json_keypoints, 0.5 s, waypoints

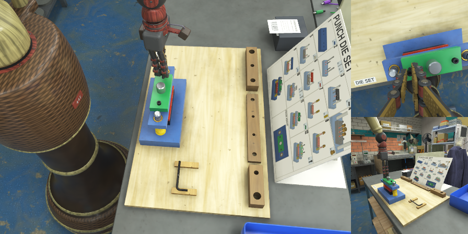R 454 133 1043, 0 0 -100, 1 -100 0, 9. Base. Camera 713 -472 1774, -19 51 -84, 96 28 -5
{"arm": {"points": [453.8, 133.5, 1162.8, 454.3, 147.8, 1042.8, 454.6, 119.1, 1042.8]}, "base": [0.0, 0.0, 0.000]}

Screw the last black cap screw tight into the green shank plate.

{"arm": {"points": [453.4, 133.6, 1149.6, 453.9, 146.7, 1029.6, 454.1, 120.2, 1029.6]}, "base": [-0.1, 0.0, 0.000]}
